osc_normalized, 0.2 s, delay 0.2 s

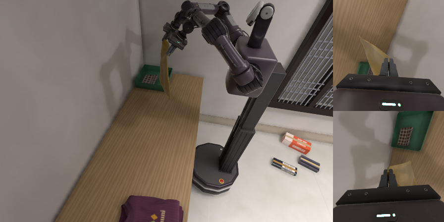R 626 -291 605, 58 -11 -81, -80 -28 -53, 3. L 543 -72 606, 52 11 -85, 80 29 53, 3. Base. Camera 338 998 1145, 14 -70 -70, -98 -21 2

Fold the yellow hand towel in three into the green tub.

[0.002, 0.003, 0.000, 0.000, 0.000, 0.000, 1.00, 0.001, 0.002, 0.000, 0.000, 0.000, 0.000, 0.99, 0.000, 0.000, 0.000]
